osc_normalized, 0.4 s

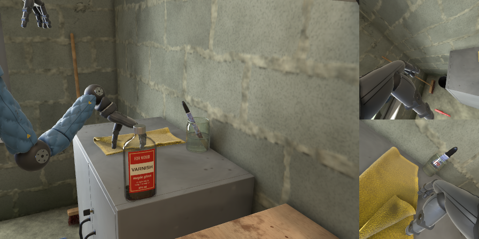R 452 -459 29, -5 -5 -100, 42 -91 3, 85, tips 17 -4 124, 28 97 125, 6 98 125, -17 98 121. L 495 -57 452, 0 0 -100, -100 0 0, 96, tips 17 13 122, 29 -106 123, 6 -107 125, -18 -107 121. Camera -504 -958 448, 91 29 -29, 31 -95 2

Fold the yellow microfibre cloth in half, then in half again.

[0.011, -0.003, -0.058, 0.008, -0.001, 0.038, -0.77, 0.000, 0.000, 0.000, 0.000, 0.000, 0.000, 0.000, 0.000, 0.000, 0.000, 0.000, 0.000, 0.000, 0.000, 0.000, 0.000, 0.000, 0.000, -1.00, 0.000, 0.000, 0.000, 0.000, 0.000, 0.000, 0.000, 0.000, 0.000, 0.000, 0.000, 0.000]
